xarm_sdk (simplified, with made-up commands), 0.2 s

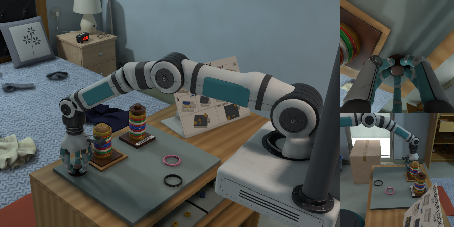R 761 126 40, -1 0 -100, 47 88 0, 31, tips 0 -23 147, 23 -8 147, 14 19 147, -14 20 147, -23 -8 147. Base. Camera -166 942 908, 49 -74 -47, -82 -57 5
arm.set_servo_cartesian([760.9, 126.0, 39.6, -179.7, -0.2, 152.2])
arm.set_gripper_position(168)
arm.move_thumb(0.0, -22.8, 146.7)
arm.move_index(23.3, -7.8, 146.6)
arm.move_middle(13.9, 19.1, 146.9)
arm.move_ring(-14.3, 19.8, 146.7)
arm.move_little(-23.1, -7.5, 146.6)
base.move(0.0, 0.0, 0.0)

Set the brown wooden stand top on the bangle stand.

arm.set_servo_cartesian([760.9, 126.2, 41.5, -179.8, -0.2, 152.2])
arm.set_gripper_position(79)
arm.move_thumb(0.0, -20.3, 146.1)
arm.move_index(19.9, -6.2, 144.6)
arm.move_middle(11.6, 15.8, 144.5)
arm.move_ring(-12.4, 16.5, 144.7)
arm.move_little(-19.8, -6.1, 144.7)
base.move(-0.2, -0.1, 0.0)
